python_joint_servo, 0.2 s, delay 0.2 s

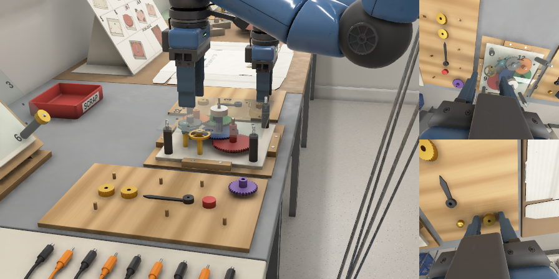R joints 12 -12 103 0 -92 -12, 354 -277 20, 0 0 -100, -1 -100 0, 42. L joints -22 6 105 -1 -111 21, 440 76 132, 1 1 -100, 0 -100 -1, 50. Torso joints 831. Base. Camera 205 939 440, 21 -89 -40, -97 -22 -1
right.servo_j([0.216, -0.204, 1.803, -0.004, -1.601, -0.207])
right.gripper.move(0.042)
left.servo_j([-0.376, 0.106, 1.825, -0.011, -1.929, 0.371])
left.gripper.move(0.050)
torso.move(0.831)
base.move(0.000, 0.000, 0.000)

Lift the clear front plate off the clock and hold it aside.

right.servo_j([0.215, -0.204, 1.803, -0.004, -1.601, -0.206])
left.servo_j([-0.568, 0.119, 1.808, -0.003, -1.926, 0.565])
